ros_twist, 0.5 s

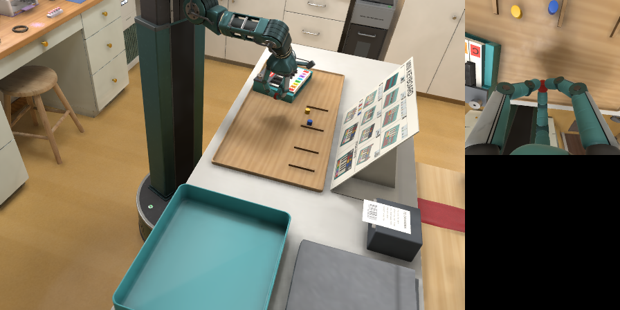R 287 103 879, 1 -1 -100, 6 -100 1, 11, tips 0 -13 151, 12 7 151, -13 8 151. Base. Camera 887 -881 1575, -47 60 -65, 75 66 7

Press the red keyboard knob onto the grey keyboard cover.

twist: {linear: {x: -0.205, y: 0.199, z: 0.000}, angular: {x: 0.01, y: 0.00, z: 1.22}}
gripper: {position: 0.027}
thumb: {thumb_x: 0.000, thumb_y: 0.000, thumb_z: 0.000}
index: {index_x: 0.000, index_y: 0.000, index_z: 0.000}
middle: {middle_x: 0.000, middle_y: 0.000, middle_z: 0.000}
cmd_vel: {linear: {x: 0.000, y: 0.000}, angular: {z: 0.000}}
